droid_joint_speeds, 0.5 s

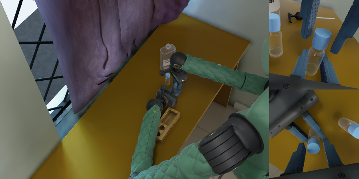R joints 22 18 -38 98 28 -104 140, 689 -86 86, 0 0 -100, 99 -17 0, 36. L joints 23 25 -57 84 -74 29 -80, 690 -89 33, 23 -92 -31, -97 -24 0, 24. Torso joints 879. Base. Camera -255 763 1860, 49 -30 -82, -58 -81 -5

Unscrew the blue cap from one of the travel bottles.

[0.01, 0.00, 0.00, -0.01, 0.01, 0.00, -0.02, 1.00, 0.00, 0.00, 0.00, 0.00, 0.00, 0.00, 0.00, 1.00, 0.000, 0.000, 0.000, 0.000]
